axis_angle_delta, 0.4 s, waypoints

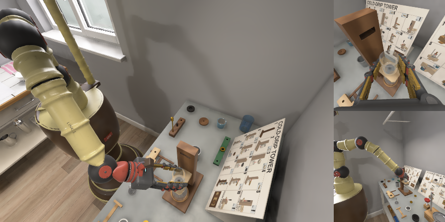R 700 -73 205, 64 49 -60, 60 -80 -1, 50. Base. Camera 827 -278 838, -39 56 -74, 87 49 -8

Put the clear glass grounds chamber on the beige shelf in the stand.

position: -0.1 0.0 -0.6; rotation: -0.56 -0.68 -0.47 0.1; gripper: 4.4
base: 0.0 0.0 0.0
